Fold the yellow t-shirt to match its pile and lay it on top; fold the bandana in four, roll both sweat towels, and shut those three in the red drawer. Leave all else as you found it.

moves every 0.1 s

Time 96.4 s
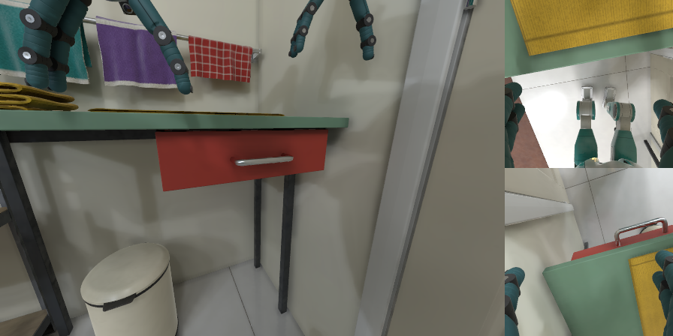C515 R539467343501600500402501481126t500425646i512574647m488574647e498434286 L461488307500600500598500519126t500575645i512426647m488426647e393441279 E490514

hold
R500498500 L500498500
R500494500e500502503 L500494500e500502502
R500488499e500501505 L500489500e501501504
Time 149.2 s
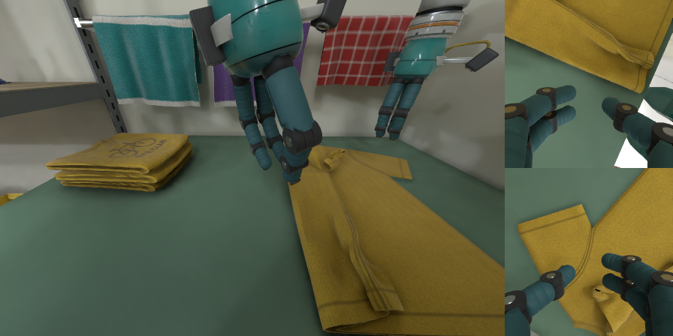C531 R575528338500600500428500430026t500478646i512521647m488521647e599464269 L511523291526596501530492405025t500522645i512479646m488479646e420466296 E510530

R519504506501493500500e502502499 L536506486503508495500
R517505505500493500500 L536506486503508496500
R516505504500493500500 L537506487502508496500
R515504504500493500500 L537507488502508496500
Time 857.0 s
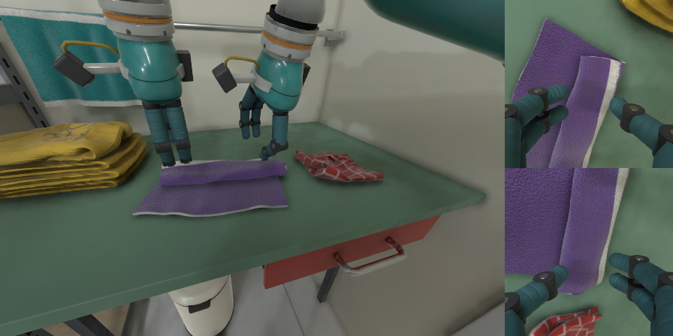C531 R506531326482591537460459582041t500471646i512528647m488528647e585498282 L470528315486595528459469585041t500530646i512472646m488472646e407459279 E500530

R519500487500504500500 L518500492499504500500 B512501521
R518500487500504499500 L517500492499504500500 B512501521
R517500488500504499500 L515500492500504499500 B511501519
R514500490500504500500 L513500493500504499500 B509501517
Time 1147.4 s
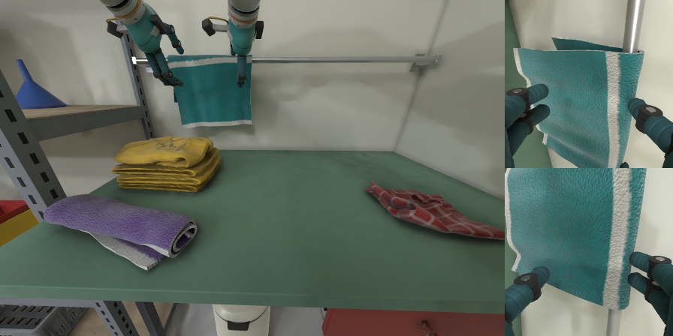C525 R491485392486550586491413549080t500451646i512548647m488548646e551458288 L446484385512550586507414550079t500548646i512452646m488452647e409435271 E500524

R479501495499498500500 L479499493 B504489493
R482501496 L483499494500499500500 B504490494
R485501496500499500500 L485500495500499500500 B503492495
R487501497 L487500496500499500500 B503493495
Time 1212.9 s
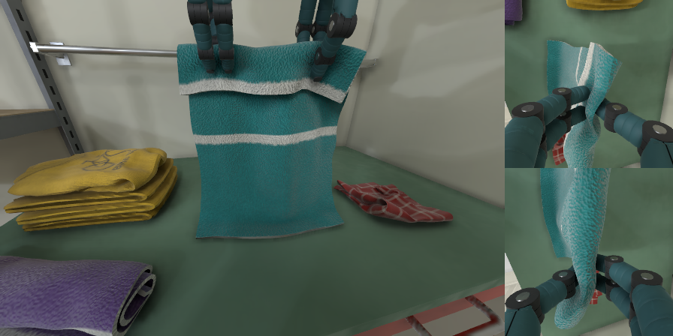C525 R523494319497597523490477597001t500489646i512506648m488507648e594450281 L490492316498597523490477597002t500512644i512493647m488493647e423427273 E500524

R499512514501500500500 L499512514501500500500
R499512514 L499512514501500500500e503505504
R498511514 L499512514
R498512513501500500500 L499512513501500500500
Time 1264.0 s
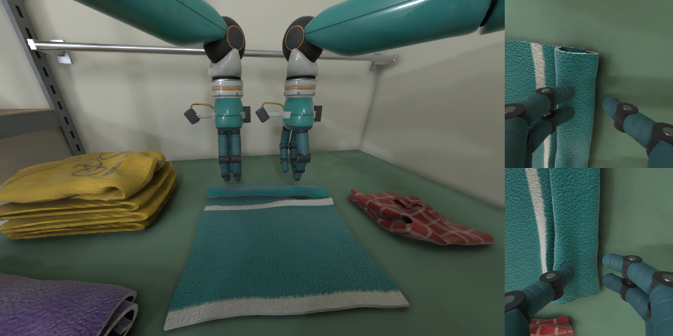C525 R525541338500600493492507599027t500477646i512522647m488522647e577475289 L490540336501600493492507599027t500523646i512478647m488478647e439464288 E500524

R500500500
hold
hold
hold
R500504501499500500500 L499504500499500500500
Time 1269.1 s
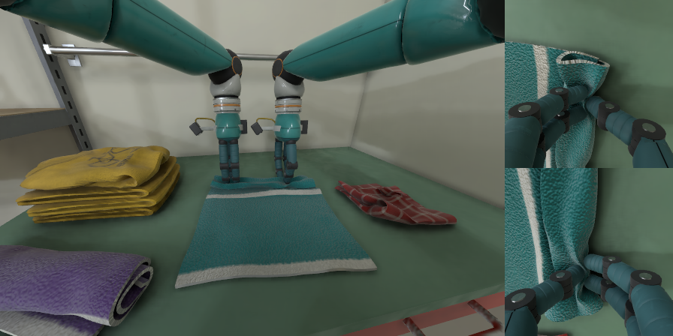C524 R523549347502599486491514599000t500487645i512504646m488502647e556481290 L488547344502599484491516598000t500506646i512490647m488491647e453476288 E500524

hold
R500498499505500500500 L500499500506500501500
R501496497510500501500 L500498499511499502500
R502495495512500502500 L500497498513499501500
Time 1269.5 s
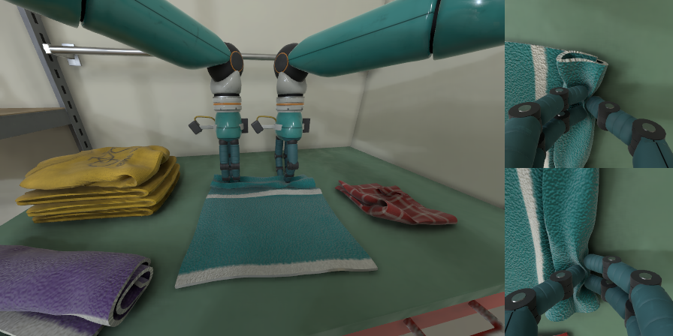C525 R523548346501600495491505599000t500487645i512503646m488502647e565480290 L488547343500600494490506599000t500506646i512491647m488491647e446472288 E500524

R501495494512500502500 L501496496513500501500
R501493494513500501500 L500494495514500501500
R501494494513500501500 L500494495513500501500
R501495492513500502500 L501494493513500501500e487479497
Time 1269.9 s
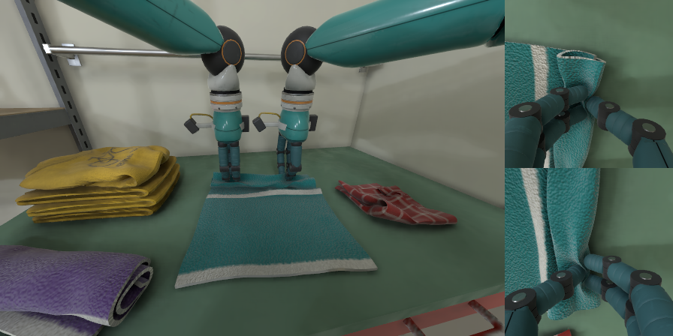C525 R523545344499599515491485598000t500488645i512504646m488502647e580478288 L488544341498599515491485598000t500506646i512491647m488491647e436463288 E500524

R501495491513500502500i500492496 L501495492513500501500e490479496
R501496491512500501500 L501496491513500501500e492482496
R501497492512500501500 L501497491513500501500e494485497
R501499491513500501500 L501499491512500501500e497487498
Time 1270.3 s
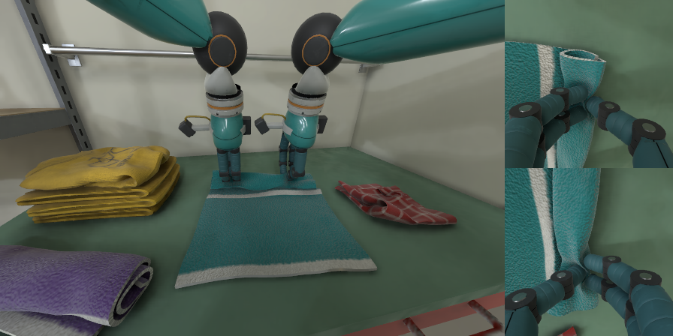C524 R524543341497594534491466593000t500488645i512504646m488502647e589476286 L488543338496594534491465593000t500506646i512491647m488492647e433455286 E500524

R501499491513500501500t500510496 L501499491512500501500
R501499491513500502500e514499494 L500499491513500501500
R501501490513500502500 L501501490513500501500
R501502490513500501500 L501502490513500501500
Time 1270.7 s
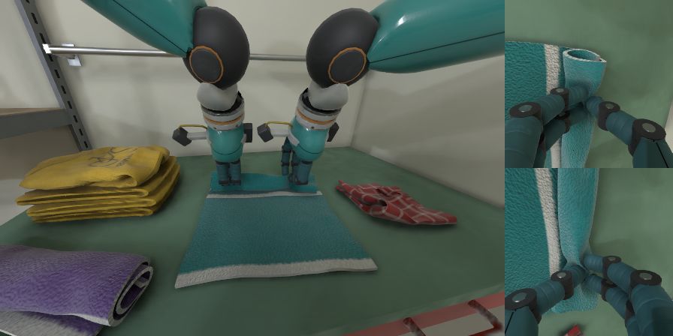C524 R524543337495585552492447585000t500488645i512504646m488503647e595476283 L489542334495585552492447585000t500506646i512491647m488492647e433451285 E500524

R501503490512500501500 L501503490512500501500
R501502491511500501500 L501503490511499501500
R501502491511500501500 L500503491511499501500
R501504490509500501500 L500504491509500501500
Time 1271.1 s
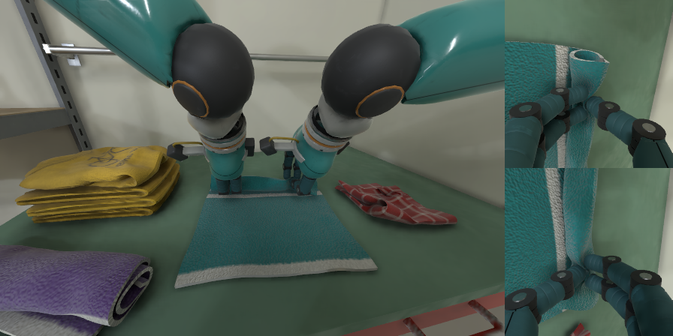C525 R524543333494575566493434574000t500488645i512504646m488503647e599480281 L489543331493575566493434574000t500506646i512491647m488492647e435453286 E500524

R501505490508500501500 L501505490507500500500
R501505491 L501505491505500500500
R500505492503500500500 L501505491503500500500
R500505492 L500505492502500500500
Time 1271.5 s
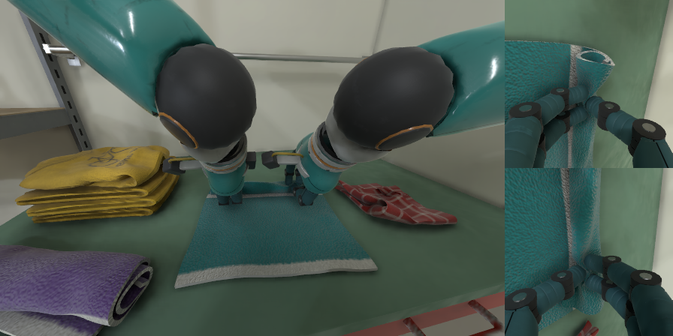C525 R525545329493570571493429570000t500489645i512504646m488503647e600484280 L490544327494570571493429570000t500506646i512491647m488492647e436456287 E500524

R501506491501500500500 L500505491
R501505491e501502499 L501504492
R501505492e501501499 L501504492
R500503495e500501499 L500503495
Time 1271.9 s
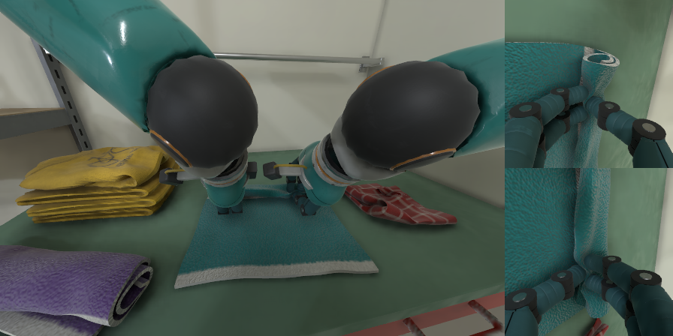C525 R525547326493569572493428569000t500489645i512504646m488503647e601486279 L490546323494570571493428569000t500506646i512491647m488492647e437457287 E500524

hold
R500501500
hold
L500501500
hold
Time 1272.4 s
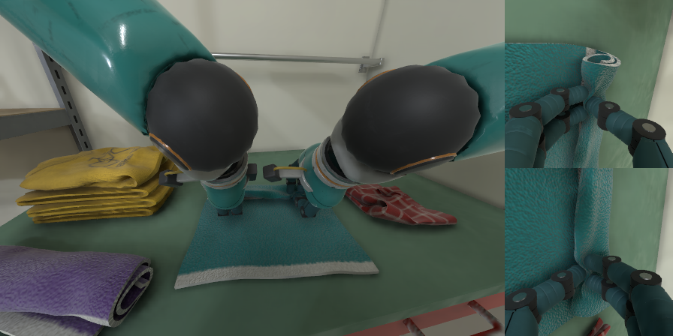C525 R525548326493569572493428569000t500489645i512504646m488503647e600486279 L490547323494570571493428569000t500506646i512491647m488492647e438458287 E500524

R501499498497500500500t500508497i500494497m500491496 L500500498497500500500t500489495i500507497m500508497
R501498494491500499500t500503499i500501499m500500498 L500498495492500500500t500498497i500501498m500502498
R501497494486500499500t500496500i500510500m500510499 L500496496487500500500t500508499i500494500m500494499
R501498497484500498500t500494501i500512500m500513499 L499497498483500499500t500511499i500492500m500492499
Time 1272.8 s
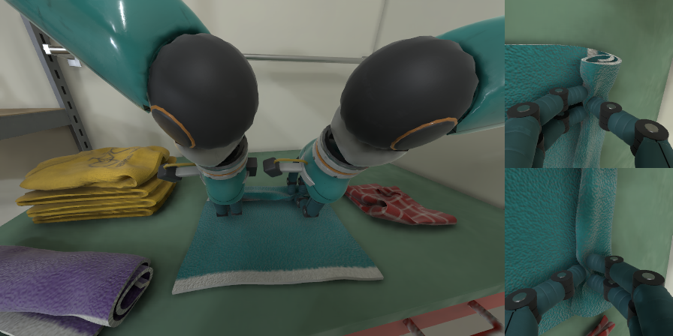C525 R525547324494578563493437577001t500488645i512507646m488506647e601483280 L490546322493577563493436577001t500509645i512490646m488490646e436455286 E500524

R501498499482500498500t500493501i500512500m500513500 L500498500482500498500t500511500i500492501m500492500
R500498500481500498500t500496500i500506500m500507500 L500498501482500498500t500506500i500496500
R500498501482500498500t500499500m500502500e492486506 L501498501482500499500t500501500i500499500m500498500
R499499501483500498500 L500498502483500499500
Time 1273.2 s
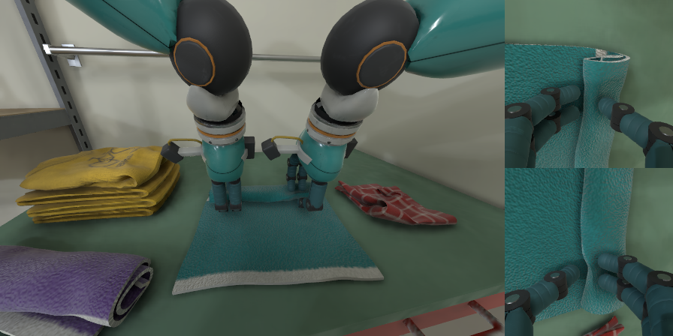C525 R526546323497592540491460591018t500482645i512517646m488517646e598477282 L490546321495592540491460591018t500518645i512483646m488483646e432451285 E500524

R500500500486500499500 L500499501486500498500e497499500
R500500500490500500500 L500500501490500499500
R500500500494500500500 L500500500494500500500
L500500500497500500500
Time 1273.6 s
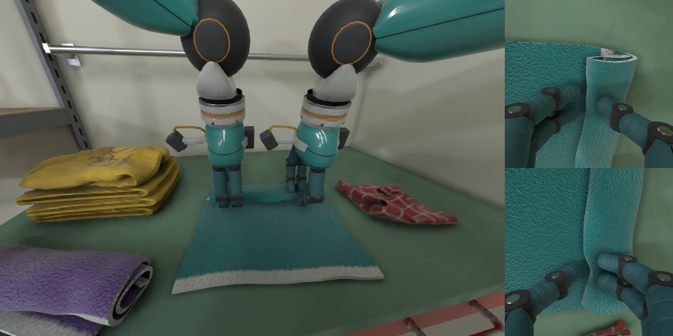C525 R525546323497597525491475596017t500482645i512517646m488517646e596476283 L490545321497597525491475596017t500518645i512483646m488483646e431451285 E500524

R500500500499500500500
hold
hold
R500501501 L500500501 B499500500
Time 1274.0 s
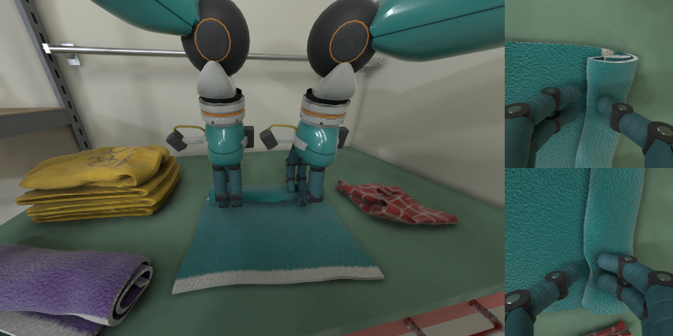C525 R525546323497597524491476597017t500482645i512517646m488517646e596476283 L490545321497597524490476597017t500518645i512483646m488483646e431452285 E500524

R501501504 L501500504 B496500500
R501500507 L501500507 B493501500
R501499509 L501500509 B490502500
R501499511 L502500510 B489502501
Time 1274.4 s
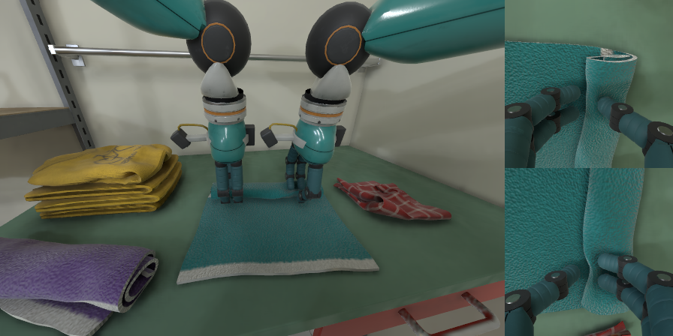C525 R526546326497597524491476597017t500482645i512517646m488517646e595476284 L490545325497597524490476597017t500518645i512483646m488483646e432453286 E500524

R501500510 L502500510 B489501501
R501500508 L501500509 B491501500
R502500506 L501501506 B494501500
hold
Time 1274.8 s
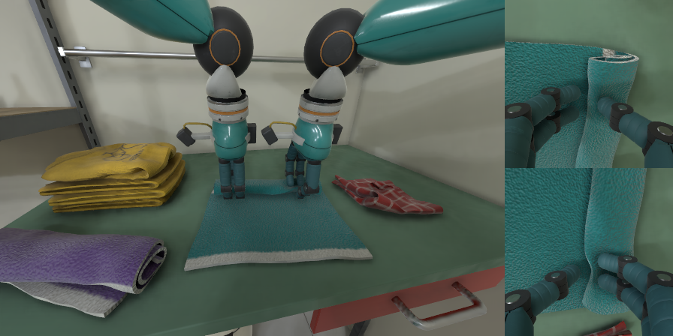C524 R526546329497597524491476597017t500482645i512517646m488517646e594476284 L491545328497597524491476597017t500518645i512483646m488483646e433454286 E500524

hold
R500501501
hold
hold
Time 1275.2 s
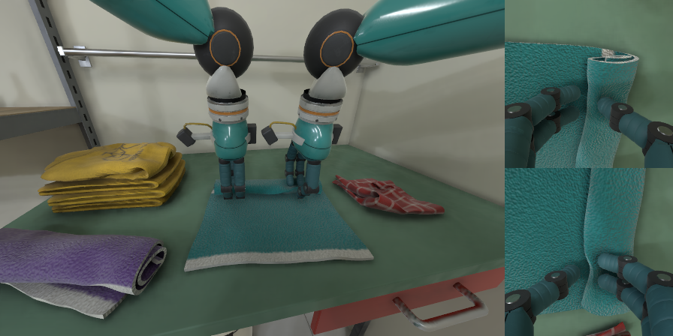C525 R526546329497597524491476597017t500482645i512517646m488517646e594476284 L491545328497597524491476597017t500518645i512483646m488483646e433454286 E500524

R500499499t500499500i500501500m500501500 L500499499t500502500i500498500m500499500
R500494499t500493500i500506500m500507500 L500494499t500507500i500493500m500493500
R500489499 L500489499
R500488500498500500500 L500487500498500500500
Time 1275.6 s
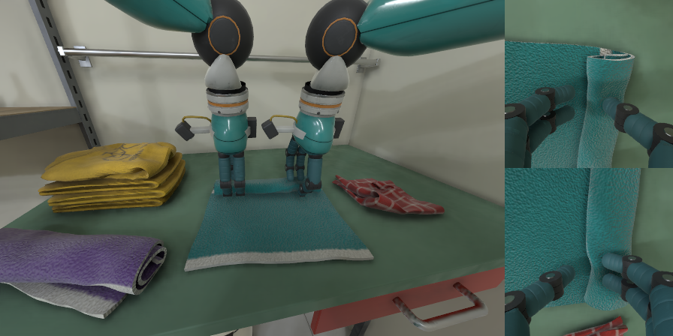C525 R526543329497597524491476597028t500477645i512522646m488522646e594475284 L491542327497597524491476597029t500524645i512478646m488477646e432453286 E500524

R500490502494500499500 L499489502495500500500
R499492508491500499500 L499492508491500499500
R499493513490500499500i500501500 L499495512489500499500
R499495515489500499500 L499497514489501499500
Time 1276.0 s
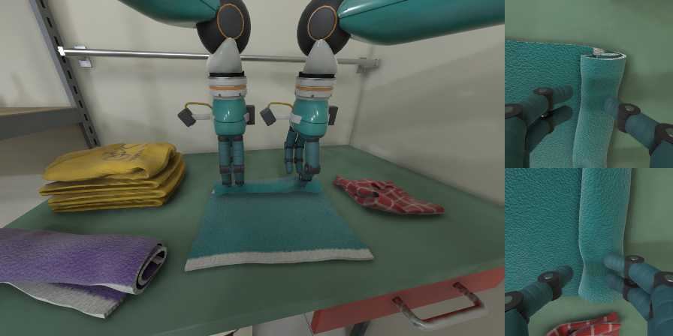C525 R526540333499599511491489599031t500476645i512523646m488523646e590473286 L491539331499599510490490599031t500524645i512476646m488476646e433454286 E500524

R499496515489500499500 L499497514490501499500
R498498515491500499500 L498499514491500499500
R498500515493500499500 L498501514493500500500
R499503514494500499500 L499503514494500500500
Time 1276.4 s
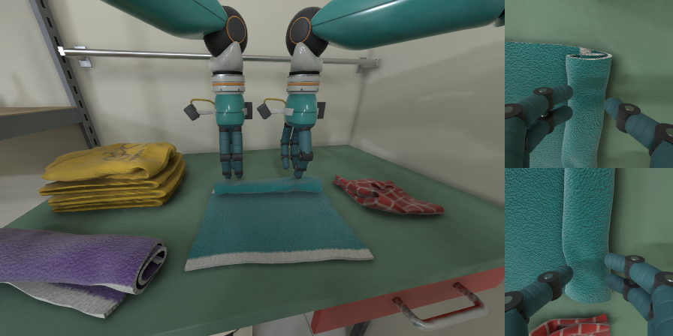C525 R526539339500600497491503600031t500476645i512524646m488523646e580474288 L490538336500600497491503600031t500524645i512476646m488476646e438461288 E500524

R499504513495500499500 L499505514495500500500
R499507510496500499500 L499508510496500500500
R499510506496500499500 L499511506496500499500
R500513503497500500500 L499513503496500499500
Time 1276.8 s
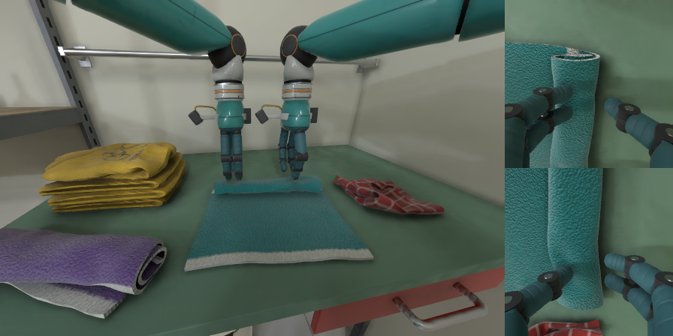C525 R525543342501599490491510599031t500476645i512524646m488523646e571476290 L490542340501599490491510599031t500524645i512476646m488476646e444467288 E500524

R500514501497500500500 L500514500497500500500
R500514500495500499500 L500514500496499500500
R500514500493500499500 L500514500494500500500
R500509500 L500509500495500500500
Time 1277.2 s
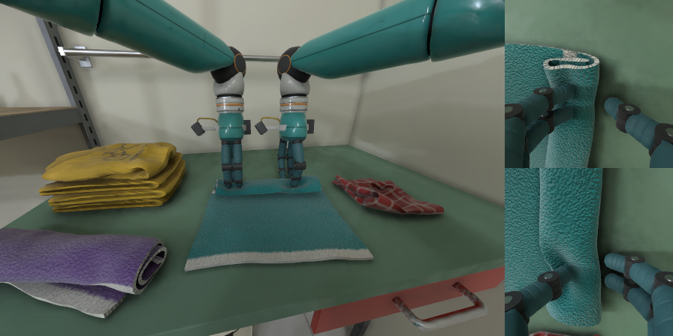C525 R525549342502598482491518598031t500476645i512524646m488523646e564480290 L490547340502598483491517598030t500524645i512477646m488477646e450474288 E500524

R500503500 Lm500500501
L500503499
hold
Li500499501
Rt500503500i500496500m500496500 Lt500497500i500502501m500503500
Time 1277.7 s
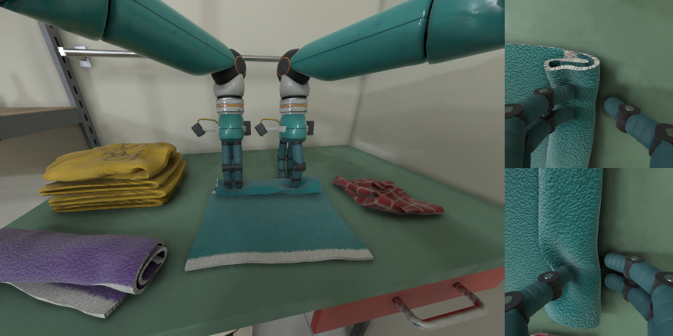C524 R525549342502598482491518598031t500476645i512524646m488523646e563481290 L490548340502598482491518598030t500524645i512478646m488477646e452475288 E500524

R500500500498500500500t500504500m500495500 L500502499499500500500t500496500i500503501m500504500
R500500499497500500500t500504500i500496500 L500502498i500504501
R500500498t500504500i500496500m500495500 L500502498499500500500t500496500i500504500m500504500
R500499498t500504500i500496500m500495500 L500501498t500496501i500504501m500504501
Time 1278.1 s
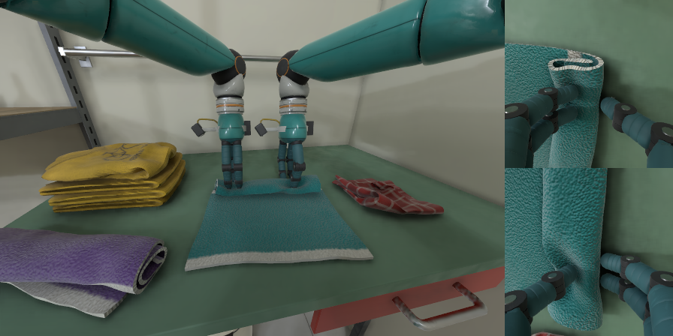C524 R525549341502598479491521597022t500480645i512519646m488518647e562481290 L490547339502598480491520597022t500520645i512482646m488481646e452475288 E500524

R501500498t500504500i500496500m500495500 L500502498t500496501i500504501
R500500498t500504500i500496500m500495500 L500501498t500495500i500504500m500504500
R500500498t500504500i500495500m500495500 L500501498t500494500i500505500m500505500
R500499499501500500500t500505500i500495500m500495500 L500501498501500500500t500494499i500505500m500505500
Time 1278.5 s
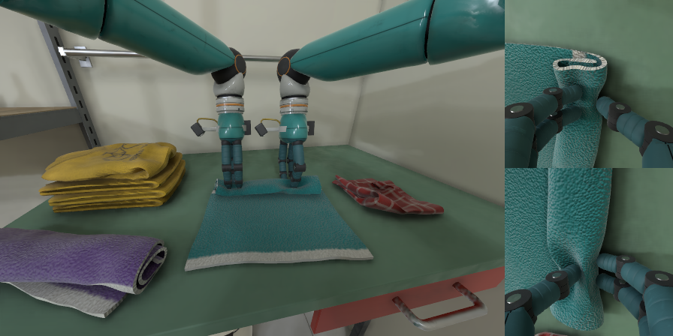C524 R525549340502598479491521597014t500484645i512515647m488514647e564481290 L490547338502598479491521597013t500516646i512486646m488485647e451475288 E500524

R500499500502500500500t500505500i500495500m500494500 L500501499502500500500t500494499i500505500m500505500e495494501
R500500500t500505500i500494500m500494500 L500502500t500498499i500506500m500506500e497494501
R500501500501500500500t500506499i500494499m500493499 L500502500502500500500i500507499m500506499e497497501
R500501500501500500500t500502499i500493499m500492499 Li500502499m500507499e496498501
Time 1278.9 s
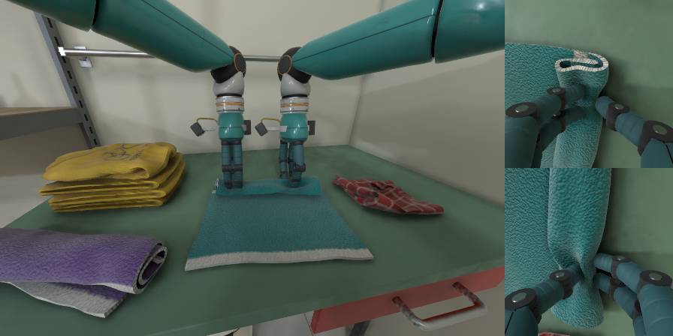C524 R525549340502598481491519598009t500486646i512512648m488511648e565481290 L490547338502598481491519598011t500516646i512488648m488487648e449473288 E500524

Ri500492499m500491498 Lt500494498i500504498m500504498
Rm500491498 L500503501501500501500t500490496i500507497m500506497
Ri500492499m500494498 Lt500486495i500510497m500509496
Rt500503499i500491498m500496498 L499502501i500510496m500510496
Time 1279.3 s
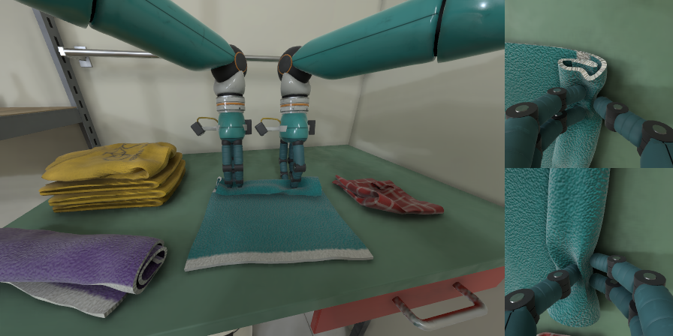C524 R525548340502598482491518598007t500484647i512509648m488507648e566481290 L490547338501598482491518598005t500512645i512490647m488490646e449472288 E500524

Rt500505498i500495497m500494497
R500501500501500500500t500510496i500493496m500491496 Lt500491496
Rt500514495i500490495m500488495
R501501501500500500500t500514494i500489495m500487494
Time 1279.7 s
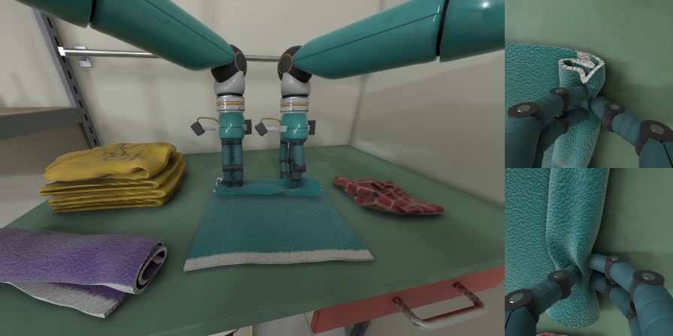C524 R525548340502599483491517598005t500485646i512507647m488506648e567480290 L490547338502598482491518598003t500511645i512491646m488491645e449472288 E500524

Rt500513495m500488495
hold
hold
R501499498506500500500 L499501500506500501500
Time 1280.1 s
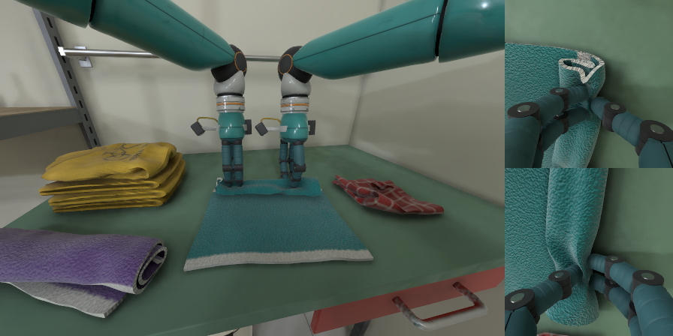C524 R525548340502598483491518598004t500485646i512506647m488506648e567481290 L490547338502598482491518598003t500511645i512491646m488491645e449472288 E500524

R501497495511500501500e533491497 L500499500512500501500
R501496493513500502500 L500497498514500501500
R501495494513500501500 L500496497514500501500
R501494495514500501500 L500495496514500501500
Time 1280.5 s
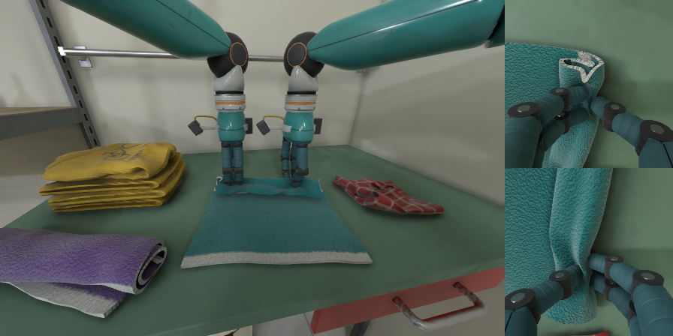C524 R526547338500600501491499600003t500486646i512506647m488506648e580477288 L490546338499600501491499600002t500511645i512492646m488493645e440464288 E500524

R501493494514500501500 L500493494514500501500
R501493493513500502500 L500493492513499501500t500491496
R501494492513500502500 L500493492513500501500
R501496491513500501500 L501495491513500501500
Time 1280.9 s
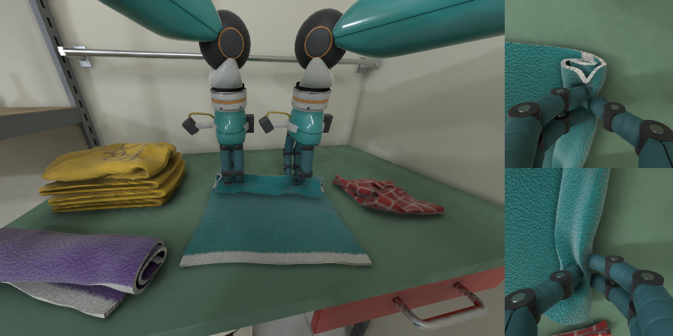C525 R526543336498598522491478597003t500487645i512506647m488506648e590474286 L490543335498598522491478597001t500510645i512492645m488493645e435455286 E500524

R500497491513500501500 L501497491513500501500
R500498491513500501500 L501498490513500501500i500506498
R501499491513500501500 L500499490513500501500e503486497
R501500491513500501500e511500495 L500500490513500501500i500506498
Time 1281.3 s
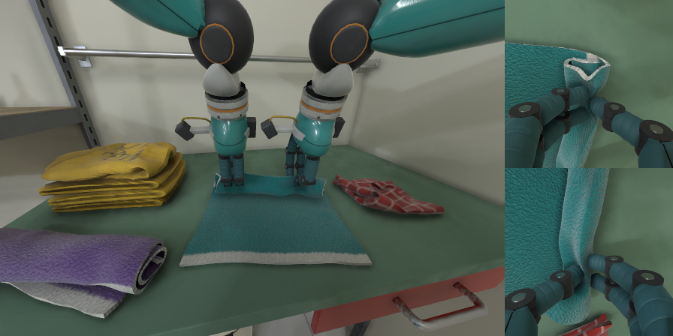C525 R526542332497591541491459591002t500487645i512506647m488506648e597474283 L490541331496591541492459591000t500510645i512493645m488493645e434448285 E500524

R500500491513500502500e509501495 L501501489513500501500
R500501491513500502500 L500501489513499501500
R501502490513500501500 L500502489512499501500
R501503490511500501500 L501504490511500501500
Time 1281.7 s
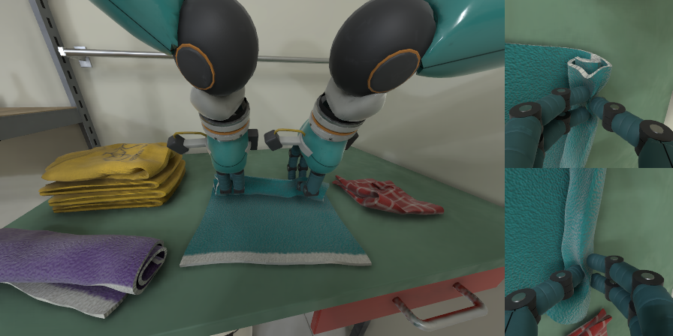C525 R526542329495581558493441581002t500488645i512506647m488507648e600476281 L491541327494581558492442581000t500510645i512493645m488493645e437447285 E500524

R500503491509500501500 L501504490509500501500
R500503492506500501500 L501503490506500500500
R500504491504500500500 L500504491504500500500
R500505492 L500505491
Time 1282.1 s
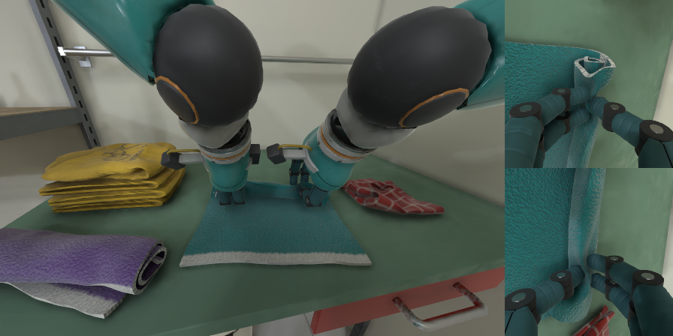C525 R526543325494574566493433574002t500488645i512506647m488507648e602480280 L491543323494575566493433574000t500510645i512493645m488494645e439450286 E500524

R500506492501500500500 L500505491501500500500
R501505492501500500500 L500505491502500500500
R501505491501500500500 L501506491
R500505492 L500506491
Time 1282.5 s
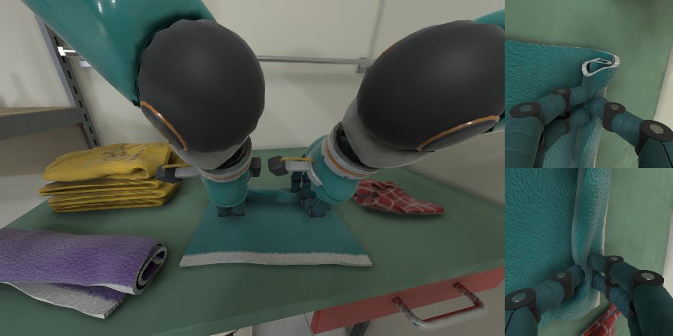C525 R527545321494573568493432573002t500488645i512506647m488507648e602483279 L491545319494573568493432573000t500510645i512493645m488494645e441452286 E500524

R500506493 L500505492
R500504495 L500503495
hold
hold
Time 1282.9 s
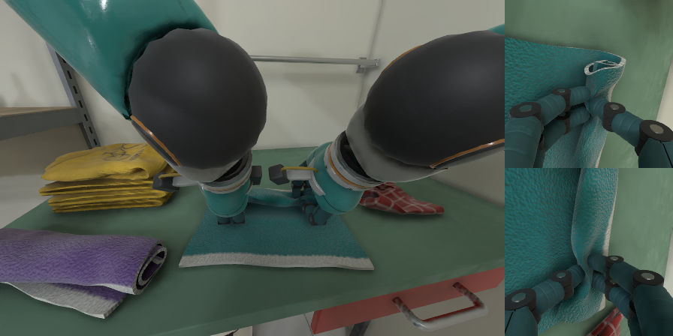C525 R527547319494573568493432573002t500488645i512506647m488507648e602484279 L491546317494573568493432573000t500510645i512493645m488494645e441453287 E500524

hold
R501499496497500500500t500509497i500492496m500489495 L500499497497500500500t500493496i500504498m500503499
R501498493494500499500t500503499i500500498m500498497e500490502 L500498494493500500500t500499499i500498500m500498501
R501498495489500499500t500496500i500508499m500507498 L500497496488500500500t500506500i500492501m500491502
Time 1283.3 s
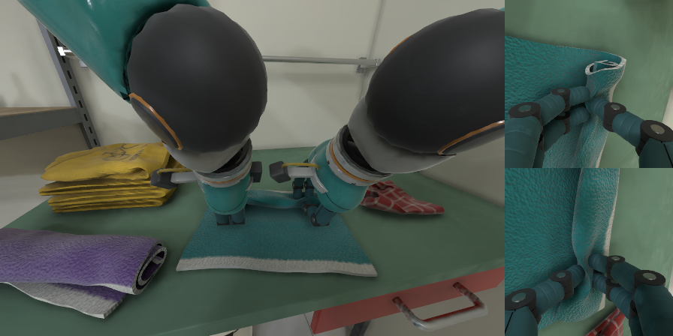C525 R527546317494578563493437577003t500488645i512508647m488508648e602482279 L491546315494578562493437578002t500511644i512492645m488492645e440451286 E500524

R501499498484500498500t500494500i500510499m500510498 L500498499484500499500t500508501i500490502m500489502
R500498501481500498500t500493501i500510500m500510499 L500498500482500498500t500508501i500491501m500491501
R500498501481500498500t500496501i500506501m500506500 L500497501482500498500t500504500i500495500
R500497500483500499500t500499500i500502500 L500496501483500499500t500501500i500498500m500499500
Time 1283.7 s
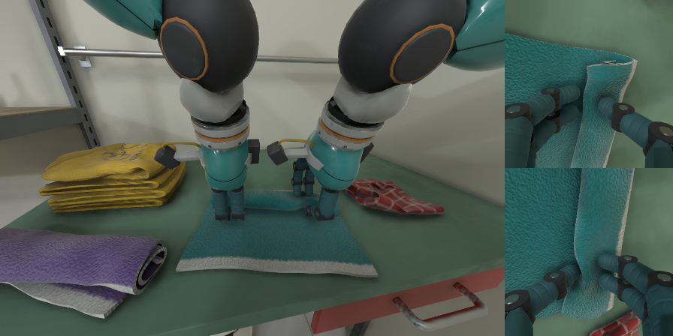C525 R527546317497592540491460591020t500481646i512518647m488518646e601476281 L491545315496592540491460591019t500519645i512483646m488482647e435447285 E500524

R500497500484500499500 L500497501484500499500
R500499500488500499500 L501499500489500499500e496499499
R499501500493500499500 L500501500494500499500
hold
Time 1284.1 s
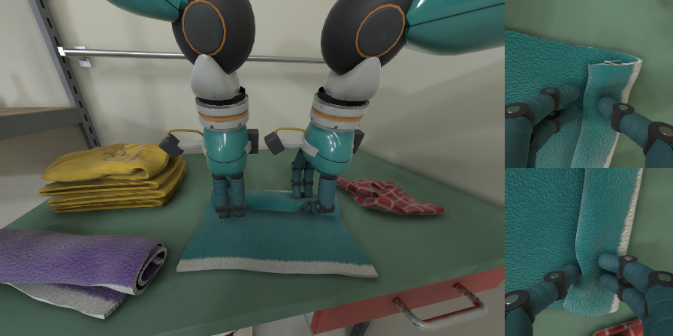C525 R527546316498597526491474596019t500481645i512518646m488518646e599474282 L492545314498596526491473596019t500519645i512482647m488483647e433447284 E500524

R500500500 L500501500499500500500
hold
L500500500
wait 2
R500495499t500493500i500507500m500507500 L500494499t500507500i500493500m500493500
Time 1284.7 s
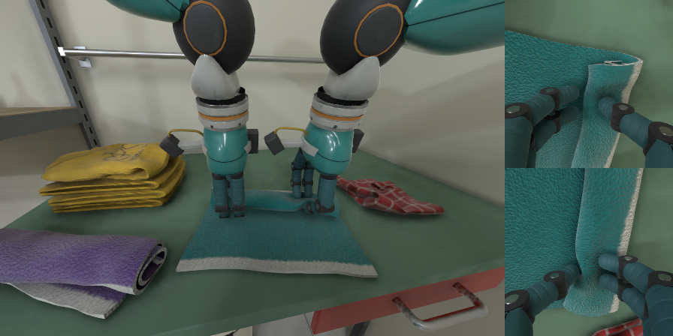C525 R527546316498597526491474596019t500482645i512518646m488518646e599474282 L492545314497597526491474596019t500519645i512482647m488483647e433447284 E500524

R500490498 L500488499
R500488500497501500500 L500487500497501500500
R501491502494502500500 L499490503494503500500
R500493505491503500500 L499493508491504500500
